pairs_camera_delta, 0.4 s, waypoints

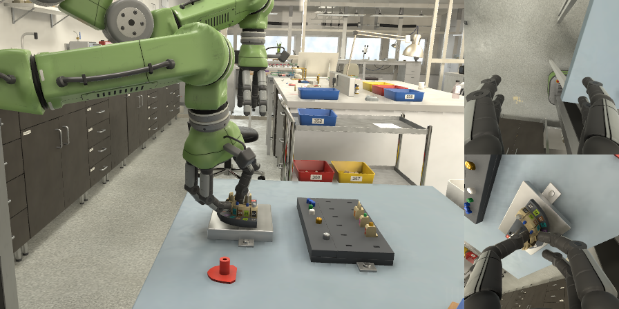R -20 77 736, 8 83 55, -75 41 -51, 9, tips 18 -24 147, 18 1 141, -18 8 146, -18 -99 132. L 46 -120 1099, -2 97 24, 9 24 -97, 126, tips 18 74 147, 18 -74 147, -18 -74 147, -18 74 147. Base. Camera 298, 2 -97 -24

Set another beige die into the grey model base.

R: position x=-1 y=+2 z=-1 rotation rx=+0.8 ry=+0.2 rz=-0.9 grip=-9 thumb thumb_x=+0 thumb_y=+8 thumb_z=-3 index index_x=+0 index_y=-9 index_z=-5 middle middle_x=+0 middle_y=+0 middle_z=+0 | L: position x=+0 y=+0 z=+0 | base forward=+0 left=+0 turn_left=+0.0
